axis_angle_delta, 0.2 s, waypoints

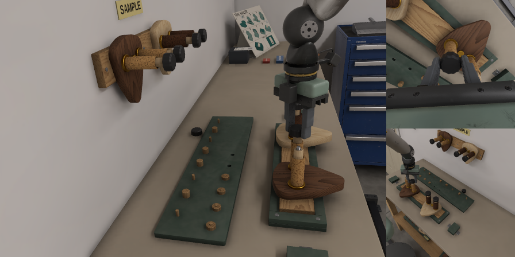R 400 72 152, 0 0 -100, -70 71 0, 37. Base. Camera 430 763 482, 27 -87 -42, -96 -26 -9

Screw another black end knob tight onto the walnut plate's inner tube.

position: 0.0 -0.1 0.1; rotation: 0.00 0.00 -1.00 9.0; gripper: 2.7
base: 0.0 0.0 0.0
